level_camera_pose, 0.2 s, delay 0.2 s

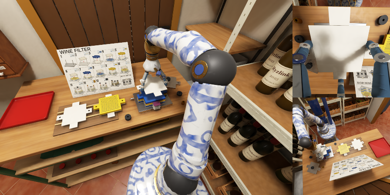R 29 448 528, 0 100 -4, -98 1 21, 142, tips 0 -84 145, 67 36 148, -69 38 147. Base. Camera 593, 0 74 67, 100 0 0
R507612382500600496402501521142t500500500i500500500m500500500 B500500500

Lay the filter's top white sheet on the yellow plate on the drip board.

R494602379500600496402501521129t500505501i488496503m514493504
